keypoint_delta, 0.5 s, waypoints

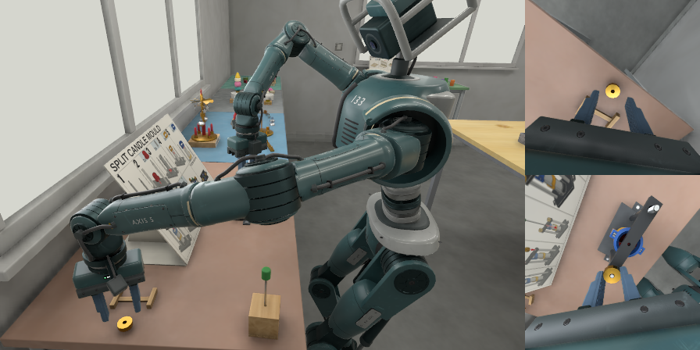R -37 400 824, 0 100 -1, 76 0 65, 27. L -272 509 429, 1 100 0, -93 1 -38, 48. Base. Camera 558, 1 44 90, 100 -2 0

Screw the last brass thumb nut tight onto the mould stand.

R496500497499500553500500460 L499501500500501500500500500 B500500500
